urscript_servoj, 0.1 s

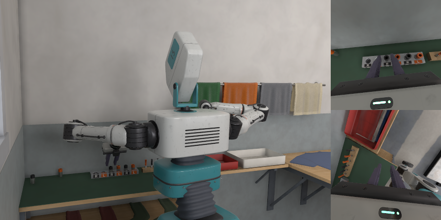R joints 113 72 -96 139 -82 93 -36, 327 -268 170, 14 -2 -99, -97 -22 -13, 34. L joints 87 40 -100 104 -132 63 -108, 603 156 77, 62 -5 -79, -8 -100 0, 35. Torso joints 328. Base. Camera -1044 706 609, 87 -48 -13, -48 -88 2
servoj([1.9670, 1.2611, -1.6768, 2.4183, -1.4225, 1.6181, -0.6338]) # right
rq_move(187) # right
servoj([1.5215, 0.7026, -1.7389, 1.8142, -2.2975, 1.1016, -1.8833]) # left
rq_move(185) # left
set_torso([0.328])
set_base([0.000, 0.000, 0.0000])

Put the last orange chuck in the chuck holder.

servoj([1.9671, 1.2604, -1.6766, 2.4184, -1.4223, 1.6182, -0.6330]) # right
servoj([1.5359, 0.7261, -1.7319, 1.8175, -2.2615, 1.1196, -1.8975]) # left
